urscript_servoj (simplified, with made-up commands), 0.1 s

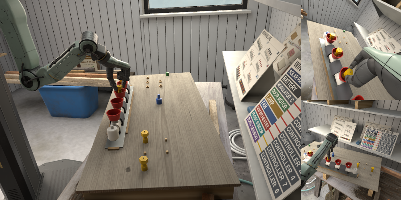R joints 28 -2 126 29 -98 -42, 472 -81 854, 0 0 -100, 91 42 0, 10, tips 20 35 148, 21 73 150, 8 54 76, -14 51 67. Torso joints 620. Base. Camera 396 -1098 1264, 19 88 -44, 97 -24 -7
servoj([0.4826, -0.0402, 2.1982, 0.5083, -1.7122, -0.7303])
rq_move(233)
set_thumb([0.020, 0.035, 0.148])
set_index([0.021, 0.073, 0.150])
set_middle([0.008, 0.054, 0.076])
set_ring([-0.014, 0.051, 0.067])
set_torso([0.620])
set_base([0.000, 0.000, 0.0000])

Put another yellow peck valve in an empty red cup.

servoj([0.4521, -0.0778, 2.2351, 0.4248, -1.6460, -0.5979])
rq_move(255)
set_thumb([0.022, 0.047, 0.145])
set_index([0.023, 0.062, 0.147])
set_ring([-0.014, 0.051, 0.068])
set_base([0.000, 0.000, -0.0001])
